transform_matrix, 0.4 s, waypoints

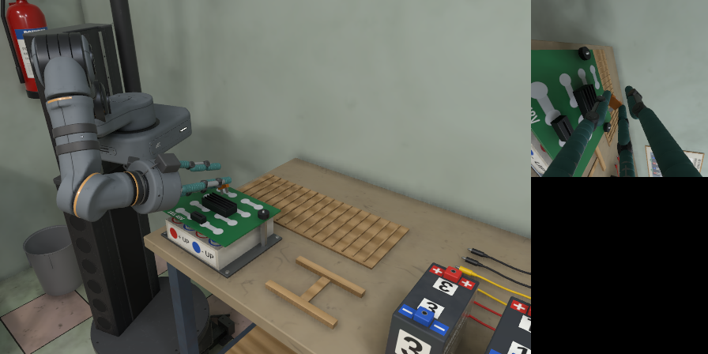R 424 -175 151, 32 91 -28, -42 40 82, 34. Base. Camera 816 -867 563, -33 82 -46, 93 37 0
matrix: -0.850 -0.419 0.320 0.424 0.146 0.397 0.906 -0.175 -0.506 0.817 -0.276 0.151; gripper: 0.034
base: 0.000 0.000 0.000

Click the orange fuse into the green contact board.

matrix: -0.941 -0.064 0.333 0.408 0.328 0.074 0.942 -0.239 -0.085 0.995 -0.048 0.147; gripper: 0.022
